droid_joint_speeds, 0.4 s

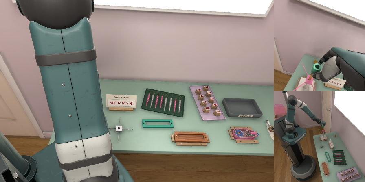R joints -61 16 132 -9 35, 269 448 295, -22 31 -92, 83 56 -1, 13, tips 14 26 124, 15 63 125, 7 45 63. Torso joints 740. Base. Camera 0 -162 872, 51 46 -72, 72 -70 6

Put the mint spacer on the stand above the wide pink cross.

[-0.02, 0.13, -0.02, -0.08, 0.01, 1.00, 0.000, 0.000, 0.000, 0.000, 0.000, 0.000, 0.000, 0.000, 0.000, 0.000, 0.000, 0.000, 0.000]
